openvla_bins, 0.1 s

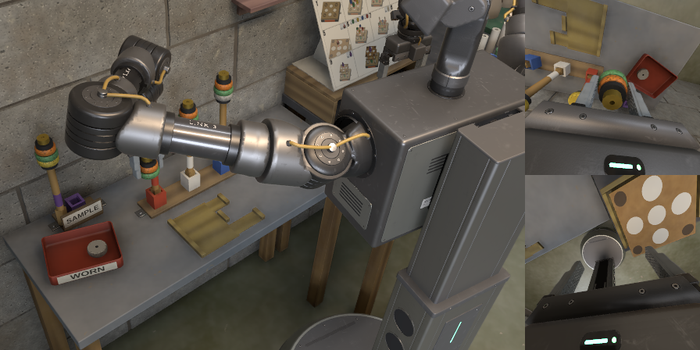R 350 -248 1493, -6 74 67, 87 -29 39, 110. L -260 -18 1328, -6 73 68, -74 42 -52, 49. Base. Camera 1850, 6 -73 -68

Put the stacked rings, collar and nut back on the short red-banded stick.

128 128 128 128 128 128 255 128 116 127 128 128 128 95 128 128 128
